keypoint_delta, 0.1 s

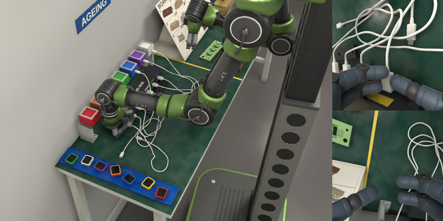R 107 1136 1489, -8 100 1, -12 0 -99, 23, tips 0 -21 129, 12 19 130, -12 19 130. L -152 1254 1130, 39 81 43, -48 58 -66, 5, tips 0 11 128, 12 -7 129, -12 -13 132. Base. Camera 1292, 0 72 69, 100 0 0

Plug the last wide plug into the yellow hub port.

R500500500t500500500i500500500m500500500 L501500499502497504498502498t500498500i500500500m500504497 B500500500
